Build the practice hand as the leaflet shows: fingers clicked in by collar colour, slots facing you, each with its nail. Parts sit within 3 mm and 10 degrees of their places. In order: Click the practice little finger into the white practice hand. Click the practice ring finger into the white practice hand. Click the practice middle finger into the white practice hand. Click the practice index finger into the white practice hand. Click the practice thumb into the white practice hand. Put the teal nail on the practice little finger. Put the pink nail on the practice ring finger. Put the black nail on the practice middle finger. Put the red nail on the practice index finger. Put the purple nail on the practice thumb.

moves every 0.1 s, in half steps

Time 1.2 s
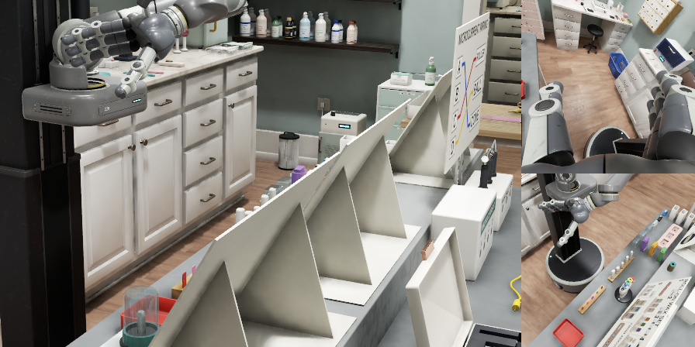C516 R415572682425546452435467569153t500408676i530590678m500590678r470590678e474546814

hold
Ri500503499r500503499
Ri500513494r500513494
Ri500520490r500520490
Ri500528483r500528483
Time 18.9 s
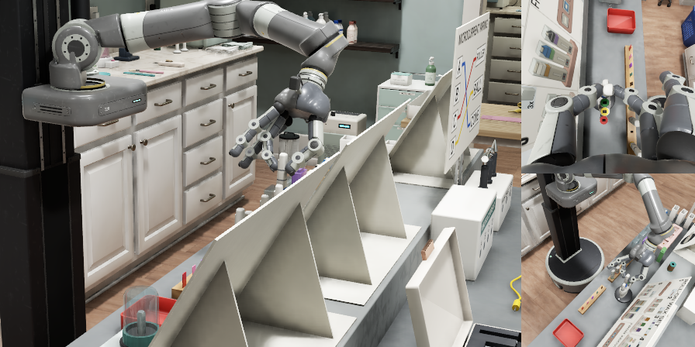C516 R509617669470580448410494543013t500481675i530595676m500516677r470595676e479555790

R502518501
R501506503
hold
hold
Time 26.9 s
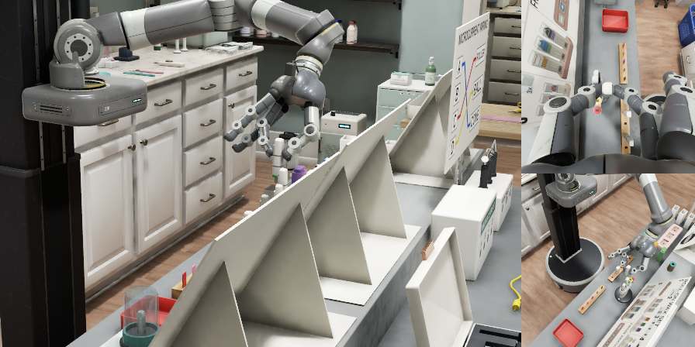C516 R508611677469579447410494543014t500479675i530599675m500516677r470603673e478552798

R526524481
R509526494
R500518500
hold
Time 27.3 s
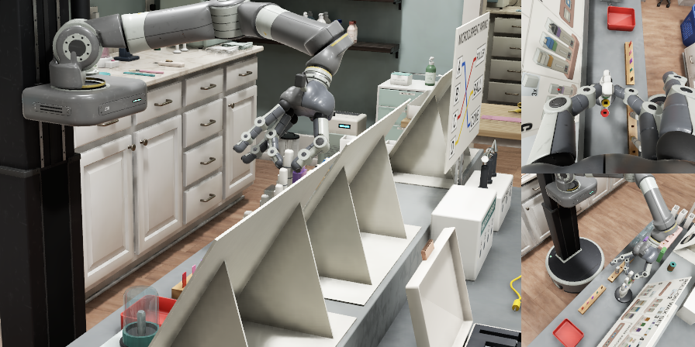C516 R512616675469579447410494543014t500479675i530599675m500516677r470603673e479556794

R499502502
hold
hold
R502506501
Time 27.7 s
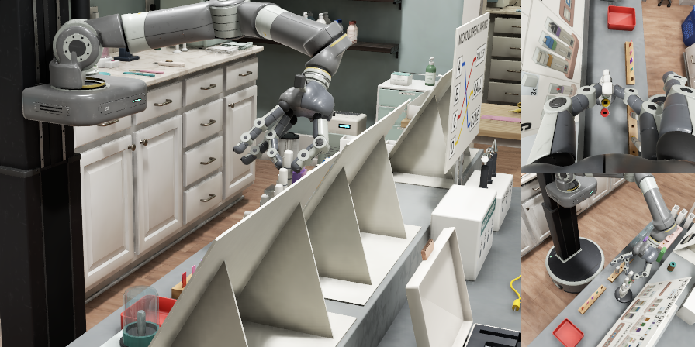C516 R512616675470579447410495543014t500479675i530599675m500516677r470603673e479556794

R502512501500502500500
R500514500
R498514499
R497516501
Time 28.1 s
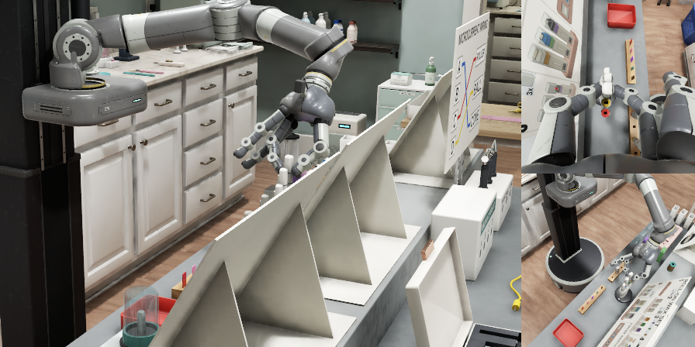C516 R512619675469579447410495544014t500479675i530599675m500516677r470603673e479558794

R499518502
R502516501
R500514500
R500512500
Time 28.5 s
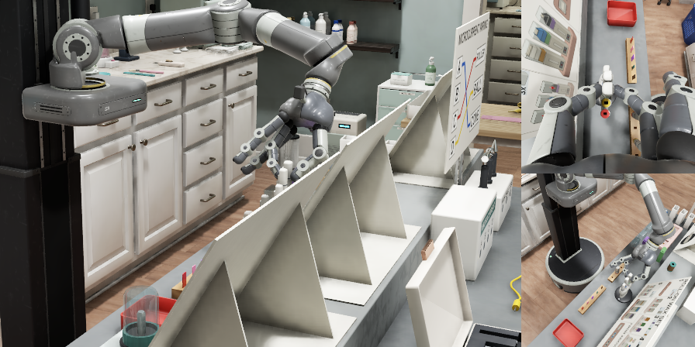C516 R512622675469579447410495544014t500479675i530599675m500517677r470603673e480559795

hold
R503502499
R503492499
R501492498t500517494m500473488
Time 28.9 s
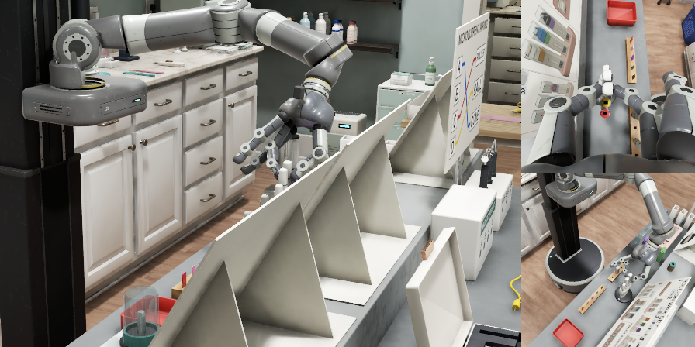C516 R512622675469579447410495544014t500480675i530599675m500517677r470603673e479559795

hold
hold
R501496498t500508497m500486494r500502499
R501500498t500500499m500499500r500501500
Rt500498500m500501500
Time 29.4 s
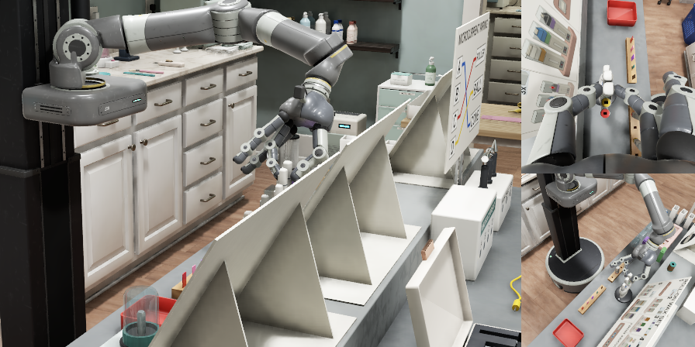C516 R512622675469579447410495544017t500479675i530599675m500519678r470604673e479559794

Rt500497500m500502500
Rt500496500m500502499r500499501
Rt500492500i500507496m500508499r500506497
Rt500491500i500514491m500512499r500513491
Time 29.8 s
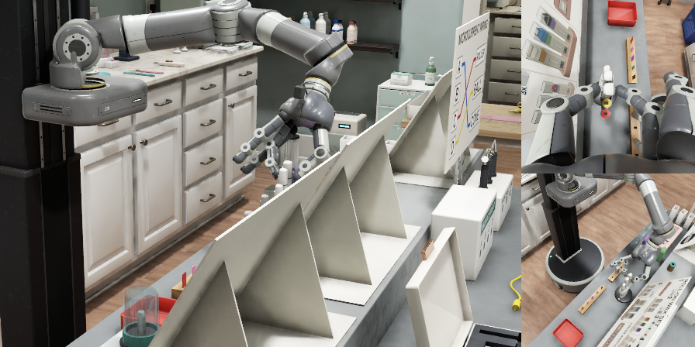C516 R512622675469579447410495544028t500473675i530603673m500524678r470607671e479559794

R500494500i500519487m500509500r500510493
R500480500i500517488r500512490
R500462504i500512491
R497446512i500507494r500509493
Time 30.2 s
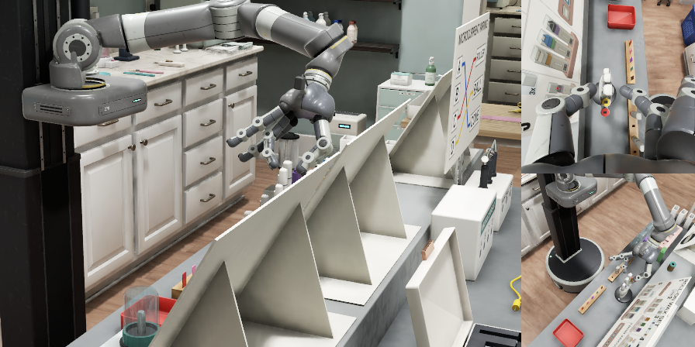C516 R512616676469579447410495544039t500468675i530622659m500531678r470615665e479556795

R492450533t500499501r500506495
R486474564
R483500586i500503497r500505496
R480520593502500501500i500504496r500508493
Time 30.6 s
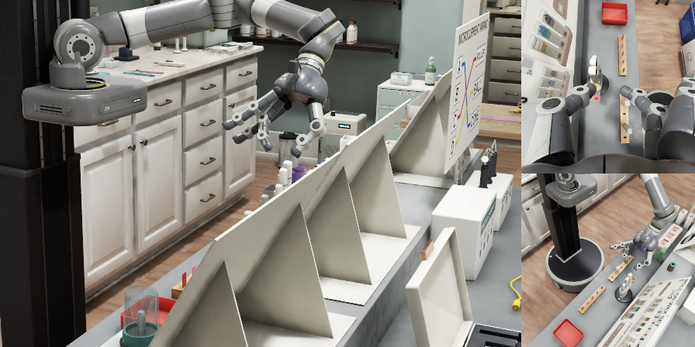C516 R509611691470579447410495543040t500467676i530622660m500531678r470619662e477551808

R478532592502500501500
R480536591r500504496
R481540592
R482546590502500501500r500501499
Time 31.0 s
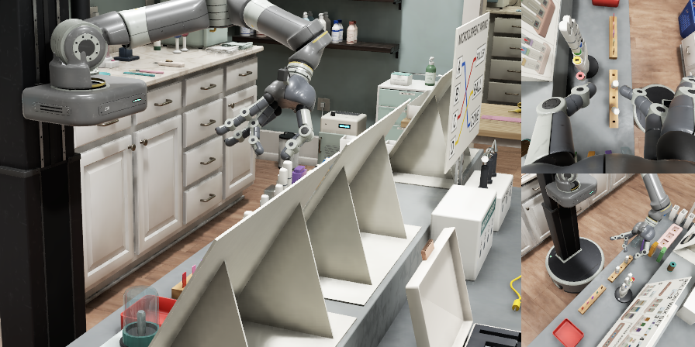C516 R505619708471579447410495543040t500467676i530622660m500531678r470622659e471552827

R482554578
R485568563
R491574546
R496572526r500503497
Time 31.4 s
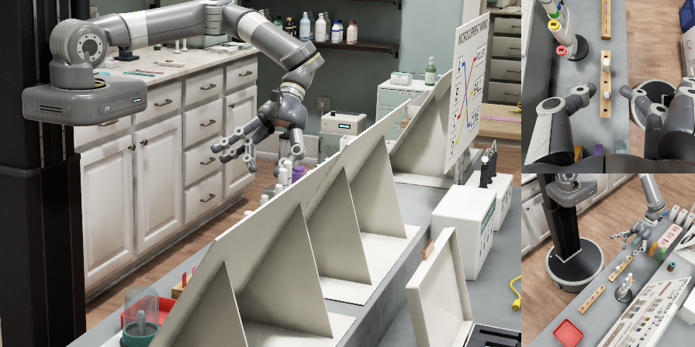C516 R502635724470579447410495543040t500467676i530622660m500531678r470623659e467559840

R498560511
R499544502
R500526500i500505496
hold
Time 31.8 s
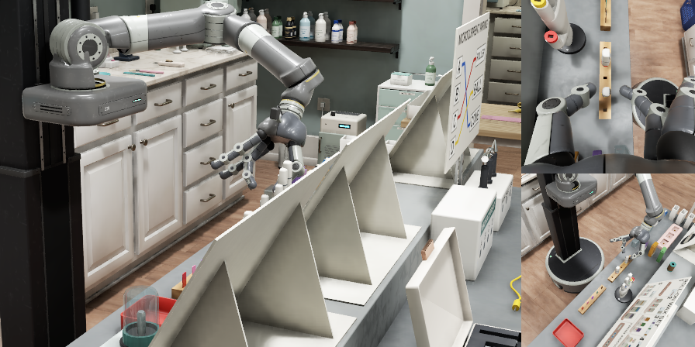C516 R501643724470579447410494543040t500467676i530624658m500531678r470622659e468565840

R500502500i500503497
hold
Ri500499501
R500506500t500501499r500502498
R498520499t500505499i500497502m500494499r500501499
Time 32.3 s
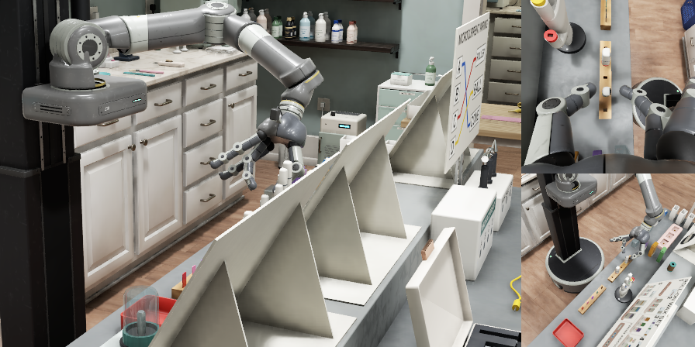C516 R501644724470580447410495543040t500467676i530625657m500531678r470622659e468565840

R498532499500498500500t500503500i500499500m500498501r500503497
R501540498t500505500i500501499m500496500
R500540500t500504500m500496500
R500534500t500505499i500500501m500492498r500502498
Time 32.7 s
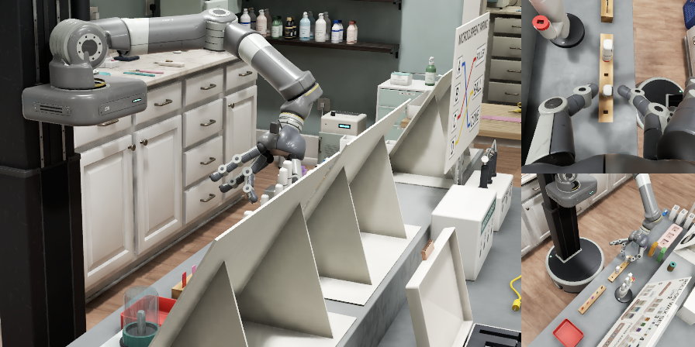C516 R501652724470580447409494542031t500472676i530625657m500526678r470621660e469570840

R500524500500500500500t500502500i500500501m500498500r500503497
Rt500504499i500498501m500495499r500503497
Rt500509498i500496504m500489497r500500499
Rt500501500i500501499m500499500r500504496
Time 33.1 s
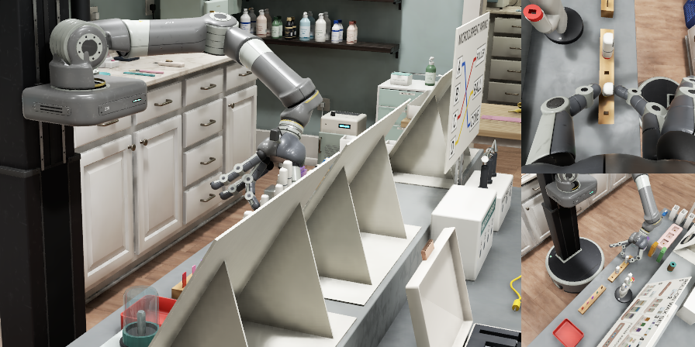C516 R501655724470580447410494542020t500477675i530621660m500519676r470619662e469572839

Rt500506499i500501499m500493498r500503498
Rt500511496i500498502m500484494r500501499
Rt500516494i500492506m500475489r500496503
Ri500492506m500477490r500492506
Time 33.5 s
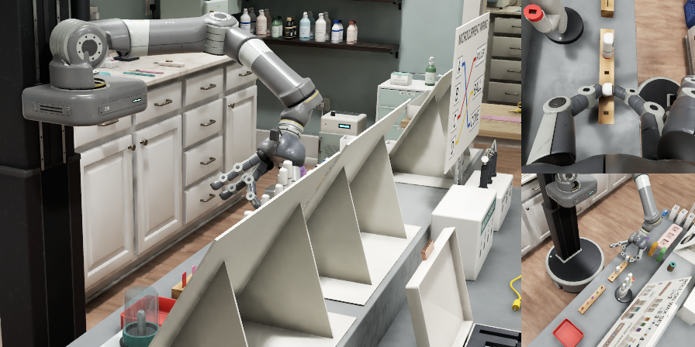C516 R501655724470580447409494542014t500479674i530619662m500516676r470618662e469572839

Rt500516494i500492506m500476490r500492506
Ri500492505m500477490r500492505
Ri500492505r500492505
Rt500516494i500492505r500492505
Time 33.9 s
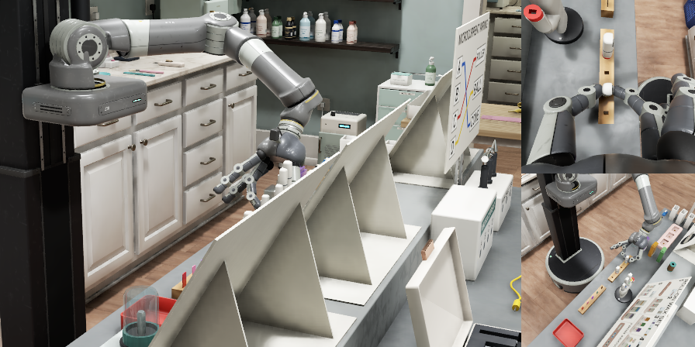C516 R501655724470580447409494542014t500480674i530609669m500516676r470608670e469572839

R498498499i500492505r500492505
R498486499i500492505r500493504
R500470500
R501454498
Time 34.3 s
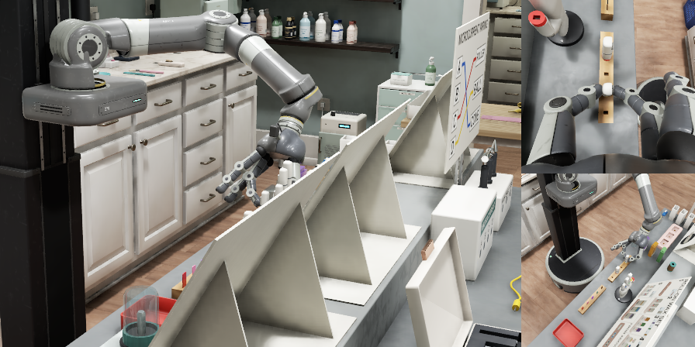C516 R501652724471580447409495542014t500480675i530600674m500516676r470600674e468570840

R502442492
R507430474i500499500m500476489r500498501
R512422453
R518430433
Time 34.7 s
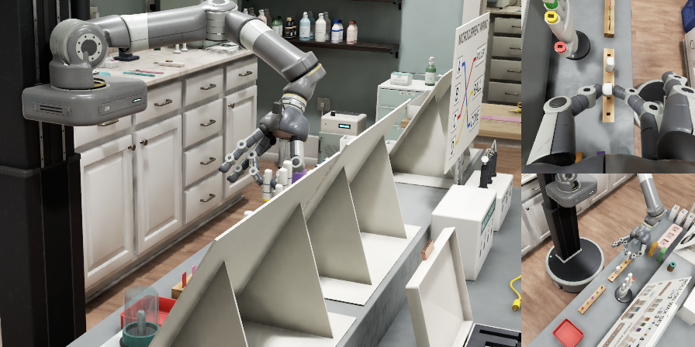C516 R503637719471580447409494542014t500480675i530598675m500516676r470598675e470562836

R524438419i500497501
R527446411
R526446408
R524448411
